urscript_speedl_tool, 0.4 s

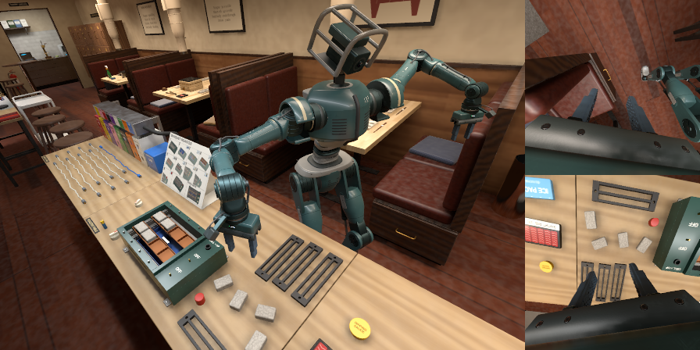R -107 548 489, 0 100 0, -92 0 38, 58. L 854 575 1092, 0 100 1, -99 0 -12, 52. Base. Camera 814, -5 54 84, 100 9 0

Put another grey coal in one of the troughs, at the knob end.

speedl(in_tool([0.008, 0.063, 0.248, -0.01, -0.01, 0.07]), a=5) # right
rq_move(120) # right
speedl(in_tool([0.000, 0.000, 0.000, 0.00, 0.00, 0.00]), a=5) # left
rq_move(134) # left
set_base([0.000, 0.000, 0.000])
